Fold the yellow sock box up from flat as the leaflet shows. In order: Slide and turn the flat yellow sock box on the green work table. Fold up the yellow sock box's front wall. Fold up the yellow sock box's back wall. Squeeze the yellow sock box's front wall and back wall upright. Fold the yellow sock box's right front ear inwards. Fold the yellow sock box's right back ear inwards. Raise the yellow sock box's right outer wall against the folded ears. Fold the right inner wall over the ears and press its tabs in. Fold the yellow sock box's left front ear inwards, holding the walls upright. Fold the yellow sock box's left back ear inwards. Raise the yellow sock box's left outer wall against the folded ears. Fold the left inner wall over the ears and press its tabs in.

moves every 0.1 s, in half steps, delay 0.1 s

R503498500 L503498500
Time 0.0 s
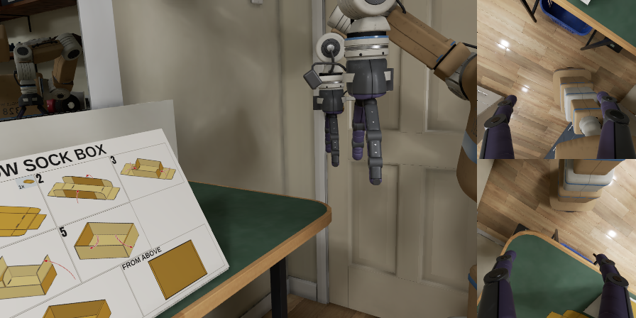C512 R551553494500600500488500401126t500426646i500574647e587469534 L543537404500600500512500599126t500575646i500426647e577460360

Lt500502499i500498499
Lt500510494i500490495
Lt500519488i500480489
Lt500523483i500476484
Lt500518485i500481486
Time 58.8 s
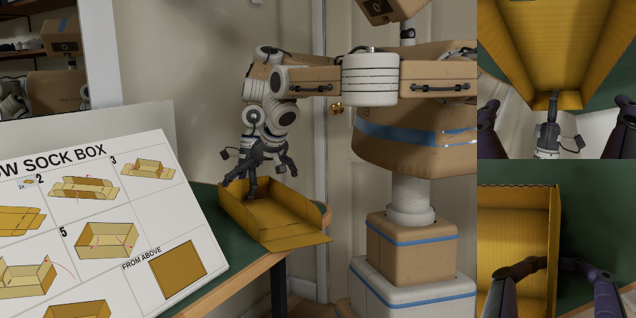C512 R500593544486598486468509594006t500487631i500509629e524499600 L510572515481582554406500467126t500595632i500406633e554508433

Rt500501499
Ri500498499
Rt500502498 Lt500498502i500502502
Lt500493507i500508506
Lt500486511i500515510
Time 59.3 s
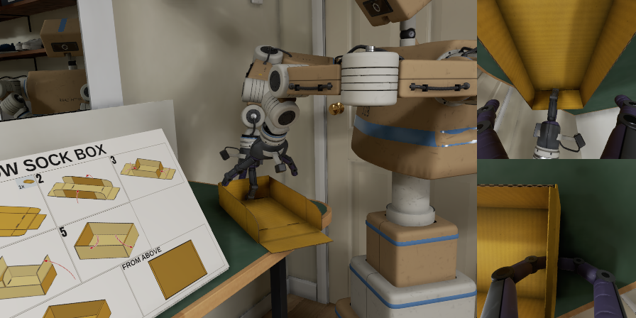C512 R500593544486598486468509594005t500487631i500508629e524499600 L510572515481582554406500467126t500593634i500407635e554508433

Lt500483511i500518511
Lt500487508i500514508
Rt500503498
hold
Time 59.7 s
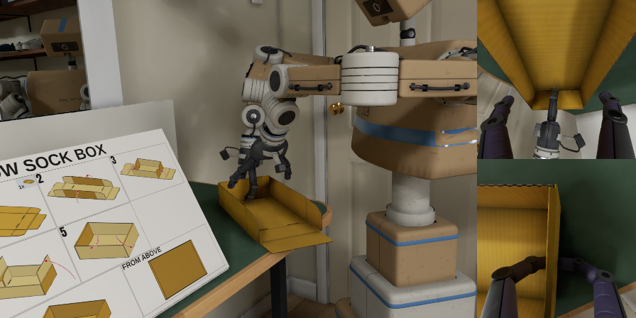C512 R500593544486598486468509594005t500487630i500508629e524499600 L510572515481582554406500467126t500576646i500425646e554508433

Rt500503499
Lt500498500i500502501
R503498500 L500496513507500504500t500488500i500513501
R503498497 L493496533520500507500
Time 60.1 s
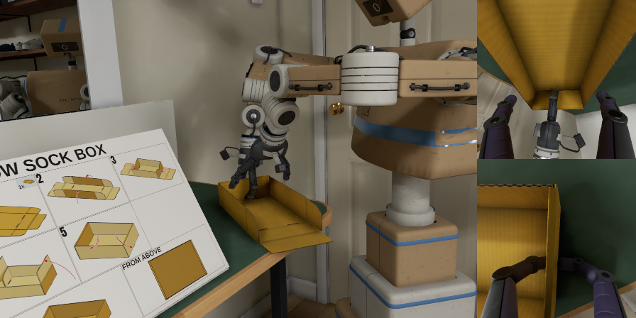C512 R500593544486598486468509594004t500488631i500508629e524499600 L510572516481582555406500467126t500573647i500427647e554508433

L488498545529502509500t500490499i500510499
L487498547532502511500t500497500i500499500
L486496548534500513500t500495502i500512502
R504496501t500502498 L486498551534500513500t500501500i500503500e504552501
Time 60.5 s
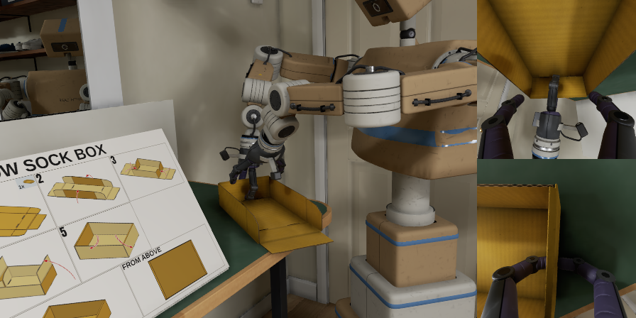C512 R500594543486598486468509594004t500488631i500508629e524499599 L507572525477568570405500468107t500561647i500438647e555516432

L485500553532500511500t500500499i500501499
L486504554529502512500t500499499
R502498501 L488508552528500510500t500488501i500516501
L487512549524500509500t500499500i500500499
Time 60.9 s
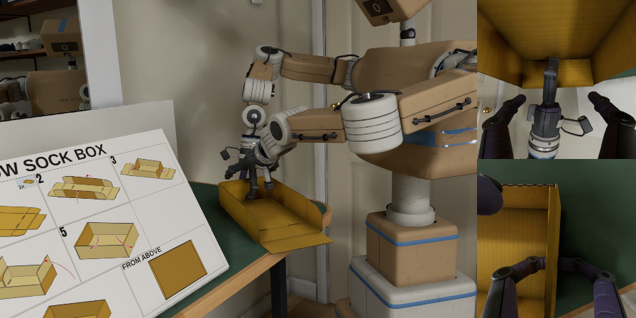C512 R500593543486598486468509594004t500488630i500508629e524499599 L503572538473547584405500469096t500557647i500445648e556530434

L490512534516500506500t500492500i500512500
L497512516t500505499i500492499
L503514503t500504499
L504516498i500492499
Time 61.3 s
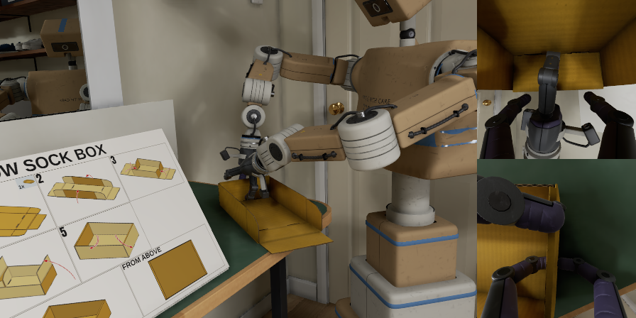C512 R500594543486598486468509594004t500488630i500508629e524499599 L501575542472541587405500469091t500555647i500447647e556535438

L503514497
Ri500498499 L503514497
L504516495t500502500i500498500
R502498501t500501499 L505520494
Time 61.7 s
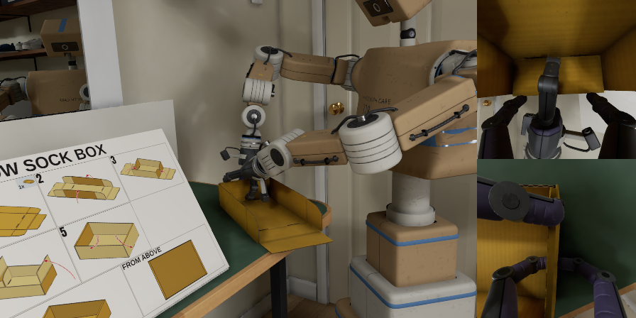C512 R500594543486598486468509594004t500488630i500508629e524499599 L501576542472539588405500469098t500558646i500443647e556537438

R502500501 L505522494i500498500
Li500497499
R503500500 L504520495
R503502500 Lt500502499
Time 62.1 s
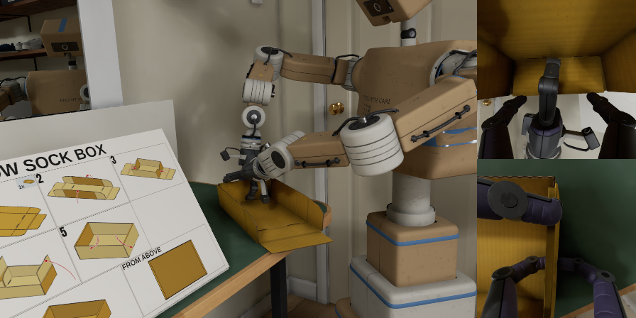C512 R500594544486598486468509594004t500487630i500508629e524499599 L501577542471539588405500469098t500558646i500443647e557537438

Rt500502500
R501502498
Rt500501500 L505512497t500503500
L504498498i500497500
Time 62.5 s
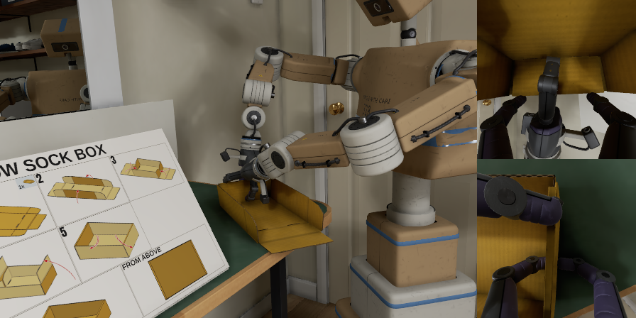C512 R500594543486598486468509594003t500488630i500508628e524500599 L501577542471539588405500469099t500558646i500443646e557537438

Ri500498500 L503494500t500503500
L502494501
Li500498500
hold
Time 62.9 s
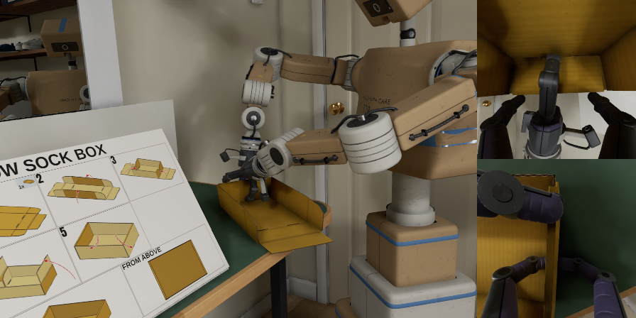C512 R500595543486598486468509594004t500488630i500508629e524500599 L501576542472540587405500469103t500560646i500440646e556536438

Lt500501500
Li500500501
hold
R503496500 L504496498t500502500i500499500
R504492498t500500501 L504494498
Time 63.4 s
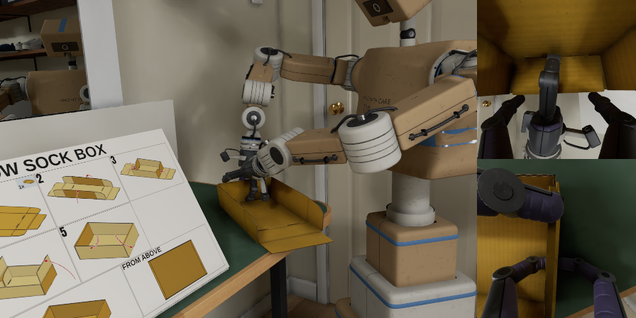C512 R500595543486598486468509594004t500488630i500508629e524500599 L501576542472541587405500469104t500560646i500440647e556536438

R504490498 L503494497
L503500497i500500499
L504508498t500499500i500501500
Rt500501499 L504512498
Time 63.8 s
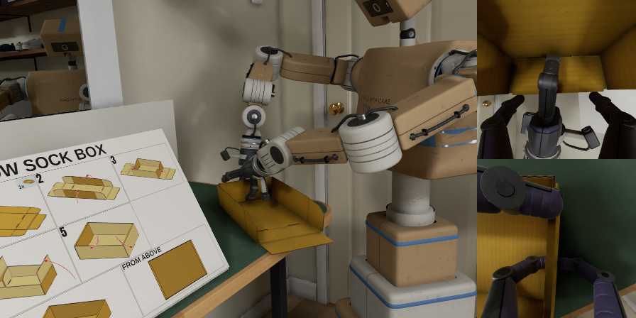C512 R500594543486598486468509594004t500487632i500508629e524499599 L501576541472540587405500469106t500562646i500439646e556536437

L504514498
Rt500501498 L504518495
R502500501 L504522495
Rt500502498 L504522495t500499501
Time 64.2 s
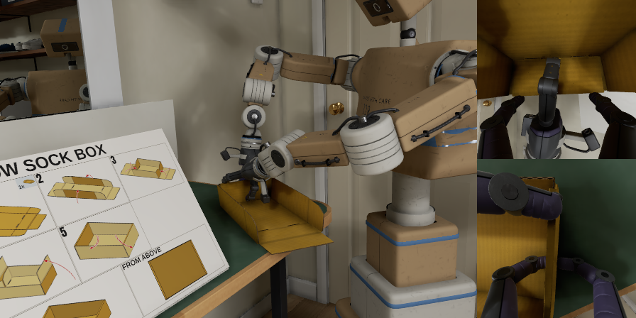C512 R500594543486598486468509594004t500487631i500507629e524499599 L502577541472539588405500469106t500561646i500439646e557537437

R502500501i500499499 L505524497t500499501i500502501
R502502501i500499499
hold
R502502501 Lt500498500
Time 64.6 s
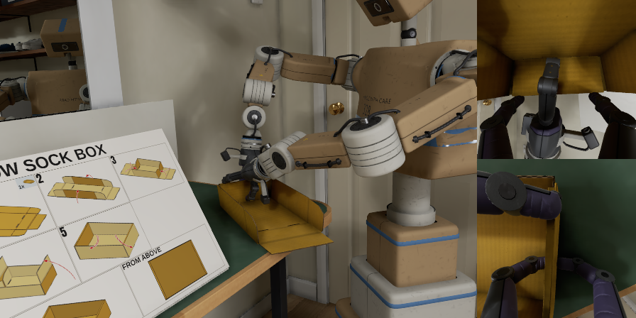C512 R500594543486598486468509594003t500487630i500507628e524500599 L502577541471538588405500469106t500561646i500439646e557538437

L504518498
L504504501i500503500
L503494503
Rt500502500i500499500 L503494503
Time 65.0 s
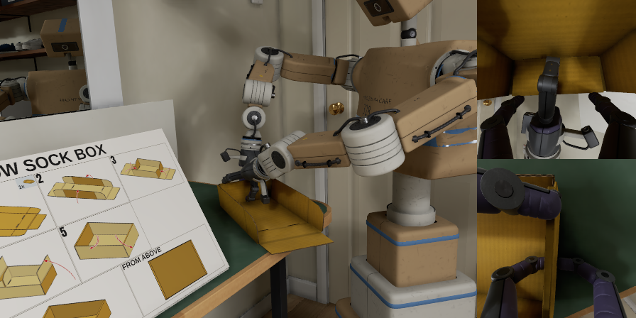C512 R500595543486598486468509594003t500487630i500507628e524500599 L502577541472540587405500469105t500561646i500440646e557537437

Ri500500501 Li500502501
Ri500500501
hold
Rt500491502i500512501 L502492501497500500500t500501500i500499500
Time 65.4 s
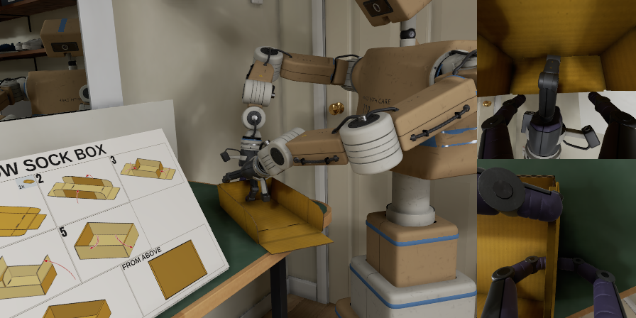C512 R500594543486598486468509594003t500488630i500508629e524500599 L502576541472540587405500469102t500560646i500441647e557536437

R502498501t500489502i500514501 L502478501490500497500t500502501i500498500
R502494501t500491500 L505468497484502497500i500497500
R504490501t500494500i500505500 L514472480482506503500t500501500
R506480502t500500499i500501501 L518482466484508507500
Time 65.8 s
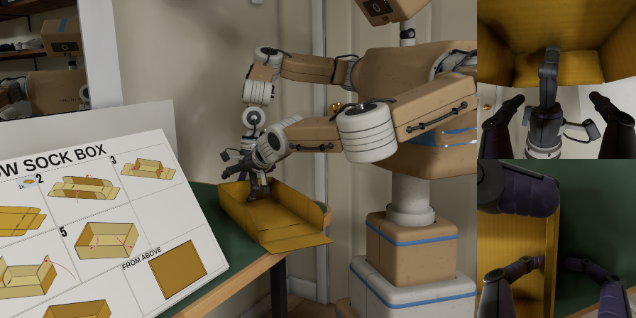C512 R500594543486598486468509594027t500477631i500521630e524499599 L502572540473549583404497471107t500562647i500439647e555530436

R508462506t500502499 L522484458484510510500
R509444508 L520486460484512510500
R512426510 L520486460482512509500
R512428507500504497500e514454509 L522488461482512509500
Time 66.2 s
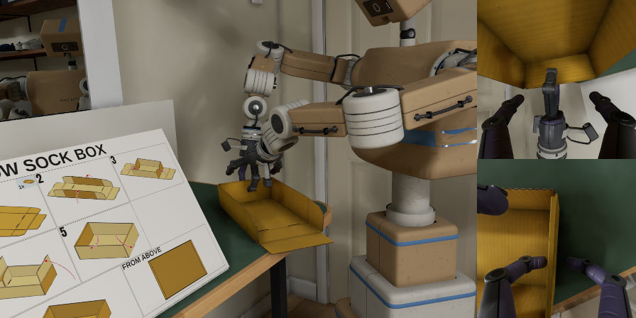C512 R502584545486598486468509594025t500479630i500520631e526493602 L506570531476556579403488479107t500562646i500438647e556523431

R508452496498516490500 L523486460481512510500
R506480487496528483500 L522488461482512509500e507460482
R504490483494534479500 L521488463482512509500
R503490481493534481500 L522488461484512510500
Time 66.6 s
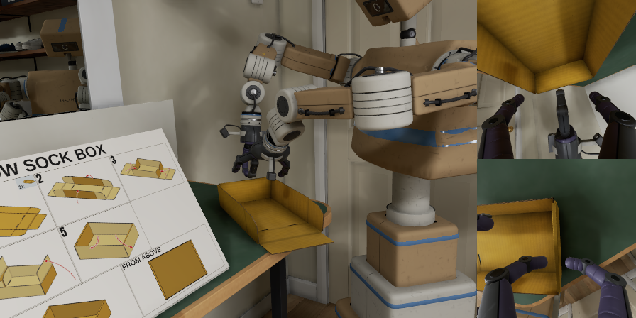C512 R503577543492599485482513597025t500479630i500520631e527489602 L510568523478563574403480488107t500562646i500438647e558517427

R504488483493534481500 L526488462484512510500
R504490483493534481500 L526488462482512509500
R504490483493534481500 L527490465481512510500
R504490483493534481500 L530494467482512509500
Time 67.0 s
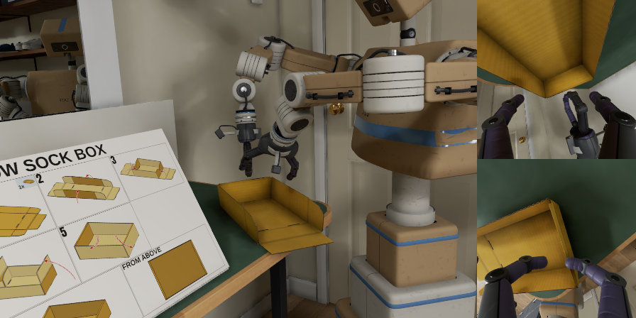C512 R503576539501598481508519598025t500479630i500520631e526491600 L515566515479570568404472498107t500562646i500438647e561510422

R505490481493534481500 L531494466482512509500
R504492483493534484500 L533494467482512509500
R506492484493534484500 L534496468481512510500
R507494485493534481500 L534496468482512509500
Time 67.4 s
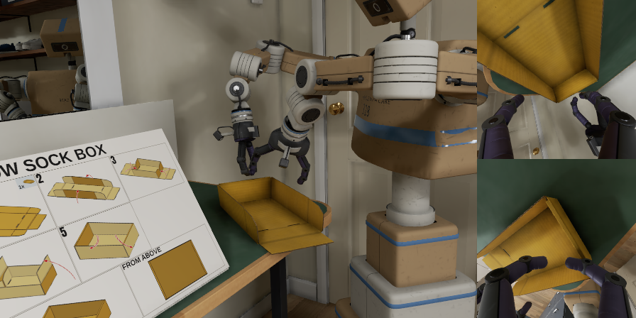C512 R504574534509596474537521590025t500479630i500520631e525495599 L522566507479577560407465512107t500562646i500438647e564504418

R507494482493534481500 L534496468482512509500
R507498482493534481500 L534496468484512510500
R507498482493534481500 L534496468484510510500
R507498482491532482500 L534498468482510509500
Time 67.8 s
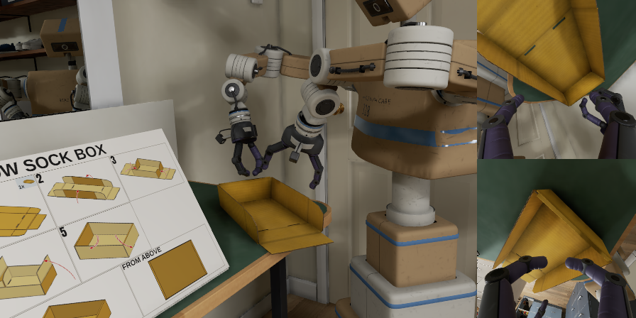C512 R505574531515593467559519579025t500479630i500520631e525498600 L527566500478582553411461522107t500562646i500438647e567501416

R507498482491532482500 L534498468482512509500e516476490
R508500484493534481500 L530498473484510507500
R508500484493534481500 L519496487491506505500
R508502484493534481500
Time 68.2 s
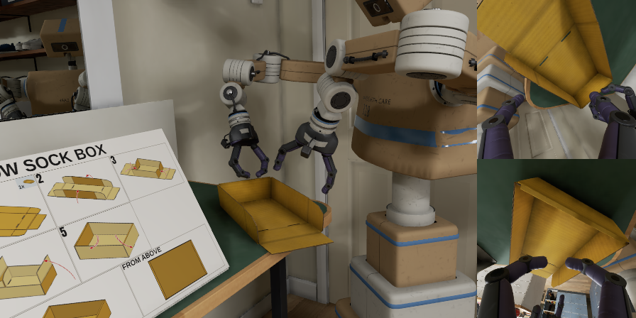C512 R506574526518588457580512559025t500479630i500520631e523504602 L534566494476586545415459533107t500562646i500438647e571496413

R508502484493534481500
R510500482491534482500
R510500482493534484500
R509500486494528485500
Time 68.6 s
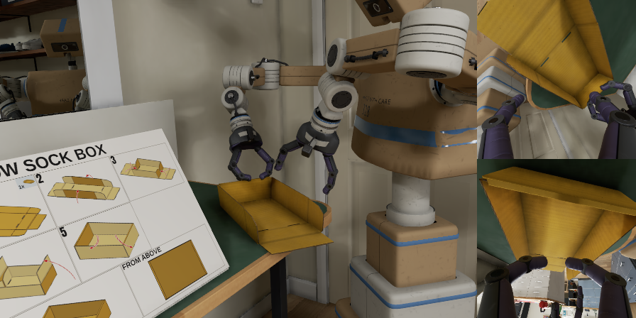C512 R508574522518584448593503537025t500479630i500520631e523511605 L534566494476586545415459533107t500562646i500438647e571496413

R506498492496516492500
hold
hold
R502498501
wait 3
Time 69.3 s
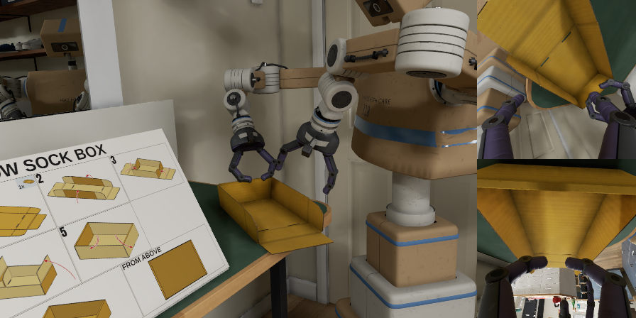C512 R508575521517582446595500531025t500479630i500520631e523512606 L534566494476586545415459533107t500562646i500438647e571496413

hold
R503498503
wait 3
R503496503t500493505i500507505
Rt500470512i500530513
Rt500442507i500560508
Rt500434493i500570493
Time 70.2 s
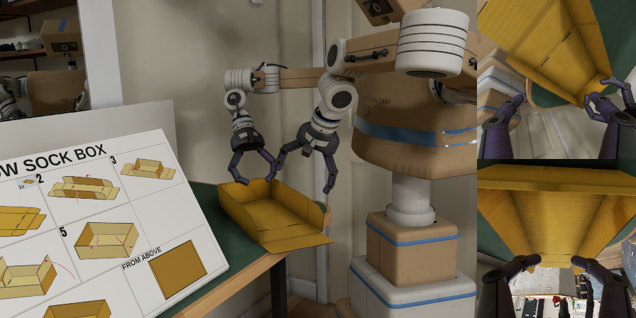C512 R508574521517582446595500531062t500460640i500538641e523512607 L534566494476586545415459533107t500562646i500438647e571496413

Rt500453486
Ri500526486
Rt500491494
R503498503t500496497
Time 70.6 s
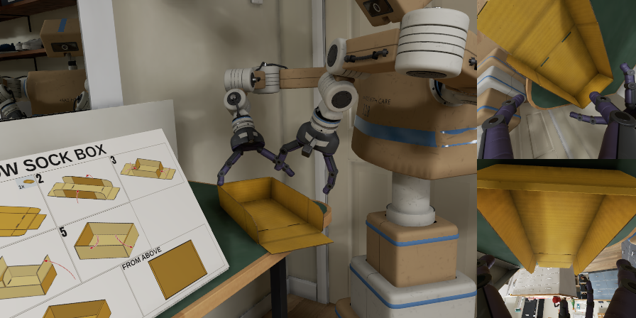C512 R508574521517582446595500531126t500402629i500599631e523512607 L534566494476586545415459533107t500562646i500438647e571496413

R503500503t500503502i500496502 Lt500495500i500502500
R500518500t500511509i500487508 Lt500487500i500510500
R497542500t500512510i500487509
R498546499t500512509i500488508 L503500500i500510500
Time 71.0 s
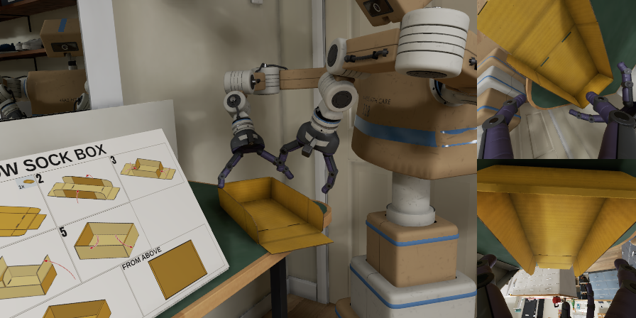C512 R508577521517582446595500531126t500406633i500593635e523513606 L534566494476586545415459533093t500554646i500444647e571496413

R500534500t500512508i500487508 L503502500t500497500i500510499
R502518501500500500500t500501500i500493503 L504504498t500497500i500510497
Rt500507503i500481508 L504508498t500495500i500504500
R503506503t500503501i500486506 L503512497t500500499i500503500
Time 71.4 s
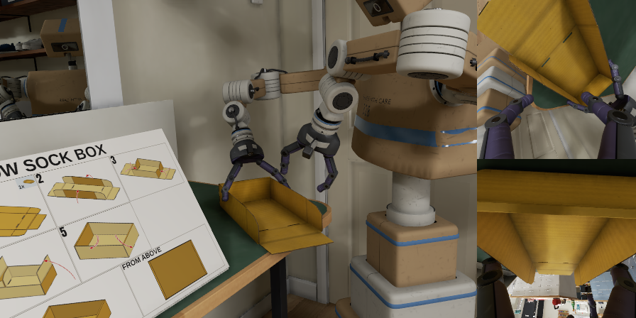C512 R507583520518582446595500531126t500414638i500585639e523517605 L534567494476586545415459533074t500547646i500456645e571497413

Rt500501500i500494503 L501514496t500495500i500514499
L502518494t500498500i500502498
R500502503 L506522492t500496497
Rt500501501 L509534489t500493499i500506497
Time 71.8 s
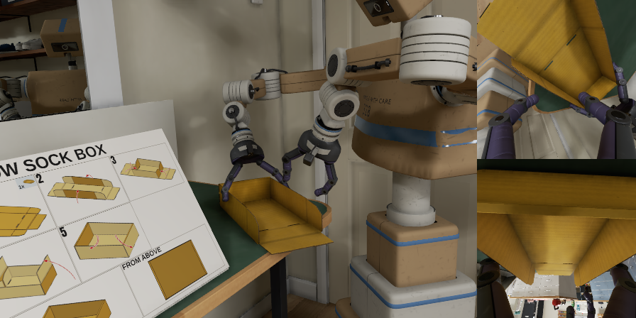C512 R507583520518582446595500531126t500414638i500585639e523517605 L534572492476586545415459533066t500543645i500461645e572500412

R502498501 L507544485t500500499i500497499
L487538478503492497500t500501499
R503498503 L462522474505482491500
L444506480505478488500t500501499
